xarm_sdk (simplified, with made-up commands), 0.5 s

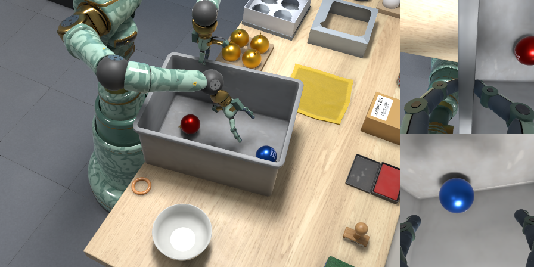R 585 -171 1001, 64 0 -77, 0 100 0, 78, tips 0 -45 96, 0 44 97. L 401 -59 1078, 0 0 -100, 13 -99 0, 6, tips 0 8 95, 0 -9 96. Camera 834 -908 2036, -28 52 -81, 89 46 -1
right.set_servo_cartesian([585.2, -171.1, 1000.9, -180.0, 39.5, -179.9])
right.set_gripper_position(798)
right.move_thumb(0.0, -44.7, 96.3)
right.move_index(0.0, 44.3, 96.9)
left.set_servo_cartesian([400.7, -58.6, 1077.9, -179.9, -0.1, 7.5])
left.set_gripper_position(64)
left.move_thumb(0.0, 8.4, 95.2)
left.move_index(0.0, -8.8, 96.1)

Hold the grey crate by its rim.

right.set_servo_cartesian([585.1, -170.2, 1000.9, -180.1, 39.5, -180.1])
right.set_gripper_position(792)
right.move_thumb(0.0, -44.6, 96.3)
right.move_index(0.0, 43.9, 96.8)
left.set_servo_cartesian([375.2, -60.4, 1078.7, -179.9, -0.2, 9.6])
left.set_gripper_position(0)
left.move_thumb(0.0, -20.6, 71.3)
left.move_index(0.0, 28.1, 55.6)
